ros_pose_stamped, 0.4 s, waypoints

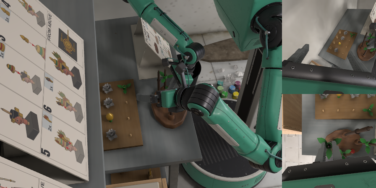R 398 99 239, 39 1 -92, 4 -100 0, 18. L 532 309 522, 48 -69 -55, -87 -25 -43, 110. Camera 728 1007 1467, -13 -60 -79, -96 27 -5
right_pose: {position: {x: 0.3977, y: 0.0987, z: 0.2388}, orientation: {x: -0.979, y: -0.019, z: -0.201, w: 0.003}}
right_gripper: {position: 0.0175}
left_pose: {position: {x: 0.5324, y: 0.3091, z: 0.5219}, orientation: {x: 0.640, y: -0.604, z: 0.464, w: 0.099}}
left_gripper: {position: 0.1100}

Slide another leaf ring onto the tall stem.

right_pose: {position: {x: 0.3971, y: 0.0990, z: 0.2036}, orientation: {x: -0.979, y: -0.019, z: -0.202, w: 0.003}}
right_gripper: {position: 0.0000}
left_pose: {position: {x: 0.5321, y: 0.3084, z: 0.5219}, orientation: {x: 0.640, y: -0.604, z: 0.464, w: 0.098}}
